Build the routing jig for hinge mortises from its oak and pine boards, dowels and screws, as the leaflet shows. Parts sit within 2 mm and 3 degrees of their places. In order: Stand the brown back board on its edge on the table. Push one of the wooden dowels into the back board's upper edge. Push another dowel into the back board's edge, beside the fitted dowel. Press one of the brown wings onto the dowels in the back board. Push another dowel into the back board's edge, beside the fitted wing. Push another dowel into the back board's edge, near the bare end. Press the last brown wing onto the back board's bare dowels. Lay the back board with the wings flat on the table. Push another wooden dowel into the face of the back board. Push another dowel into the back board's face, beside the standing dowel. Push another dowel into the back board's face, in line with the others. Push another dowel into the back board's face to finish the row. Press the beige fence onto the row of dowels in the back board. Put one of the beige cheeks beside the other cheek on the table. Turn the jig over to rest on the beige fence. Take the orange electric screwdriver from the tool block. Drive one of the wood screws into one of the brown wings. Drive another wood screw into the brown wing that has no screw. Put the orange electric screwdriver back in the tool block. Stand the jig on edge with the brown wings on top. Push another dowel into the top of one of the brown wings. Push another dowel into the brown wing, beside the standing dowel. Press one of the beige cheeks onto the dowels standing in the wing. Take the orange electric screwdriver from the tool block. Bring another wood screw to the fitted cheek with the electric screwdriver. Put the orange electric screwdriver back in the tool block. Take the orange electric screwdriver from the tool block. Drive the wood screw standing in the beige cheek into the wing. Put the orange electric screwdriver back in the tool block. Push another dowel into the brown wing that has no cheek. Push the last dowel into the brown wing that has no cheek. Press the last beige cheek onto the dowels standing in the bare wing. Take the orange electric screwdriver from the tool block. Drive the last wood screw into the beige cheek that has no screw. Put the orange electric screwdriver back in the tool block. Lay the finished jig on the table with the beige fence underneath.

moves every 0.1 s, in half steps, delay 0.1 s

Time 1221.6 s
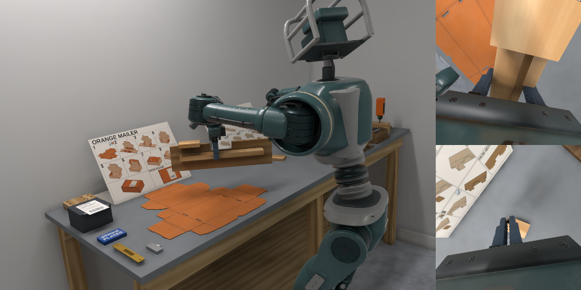C514 R563607735496594534599500513006e625547672 L490601613500600499496501600058e484539539

R500500500 B502490487
B501490487
B501490487
B501491488
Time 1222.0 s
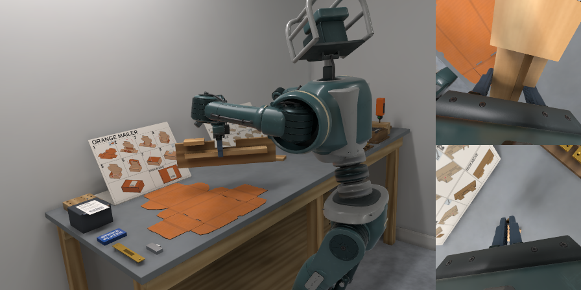C514 R573607741497594534600500508006e632547675 L495601622500600499500501600058e486539547

B502492489
B501493491
B501494493
B501495495
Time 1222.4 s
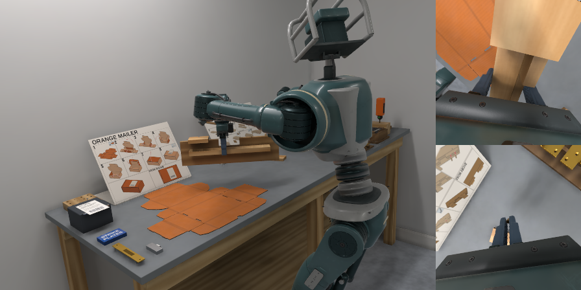C514 R580607744498594534600500505006e638547677 L498601627500600499503501600058e487539554

B501497497
hold
B500499498
B500498496
